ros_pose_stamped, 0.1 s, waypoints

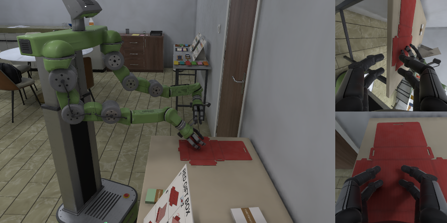R 636 171 28, 66 28 -70, 38 -92 0, 44, tips 18 -30 147, 18 30 147, -18 25 146, -18 -28 146. L 568 369 61, 30 -77 -56, 21 -52 83, 32, tips 18 24 147, 18 -24 146, -18 -24 146, -18 24 146. Base. Camera 892 -1009 773, -33 85 -42, 93 37 1
right_pose: {position: {x: 0.6357, y: 0.1708, z: 0.0282}, orientation: {x: -0.903, y: -0.178, z: -0.383, w: 0.077}}
right_gripper: {position: 0.0444}
right_thumb: {thumb_x: 0.0184, thumb_y: -0.0302, thumb_z: 0.1466}
right_index: {index_x: 0.0184, index_y: 0.0302, index_z: 0.1465}
right_middle: {middle_x: -0.0184, middle_y: 0.0255, middle_z: 0.1457}
right_ring: {ring_x: -0.0184, ring_y: -0.0275, ring_z: 0.1459}
left_pose: {position: {x: 0.5682, y: 0.3694, z: 0.0614}, orientation: {x: 0.867, y: 0.165, z: 0.087, w: 0.461}}
left_gripper: {position: 0.0320}
left_thumb: {thumb_x: 0.0184, thumb_y: 0.0241, thumb_z: 0.1465}
left_index: {index_x: 0.0184, index_y: -0.0239, index_z: 0.1464}
left_middle: {middle_x: -0.0184, middle_y: -0.0239, middle_z: 0.1464}
left_ring: {ring_x: -0.0184, ring_y: 0.0239, ring_z: 0.1464}
base: {forward: 0.0000, left: 0.0000, turn_left: 0.000}

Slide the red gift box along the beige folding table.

right_pose: {position: {x: 0.6128, y: 0.2234, z: 0.0153}, orientation: {x: -0.906, y: -0.176, z: -0.378, w: 0.069}}
right_gripper: {position: 0.0446}
right_thumb: {thumb_x: 0.0184, thumb_y: -0.0304, thumb_z: 0.1466}
right_index: {index_x: 0.0184, index_y: 0.0305, index_z: 0.1469}
right_middle: {middle_x: -0.0184, middle_y: 0.0281, middle_z: 0.1470}
right_ring: {ring_x: -0.0184, ring_y: -0.0407, ring_z: 0.1482}
left_pose: {position: {x: 0.5680, y: 0.3675, z: 0.0568}, orientation: {x: 0.867, y: 0.165, z: 0.086, w: 0.462}}
left_gripper: {position: 0.0323}
left_thumb: {thumb_x: 0.0184, thumb_y: 0.0237, thumb_z: 0.1458}
left_index: {index_x: 0.0184, index_y: -0.0245, index_z: 0.1467}
left_middle: {middle_x: -0.0184, middle_y: -0.0245, middle_z: 0.1467}
left_ring: {ring_x: -0.0184, ring_y: 0.0235, ring_z: 0.1467}
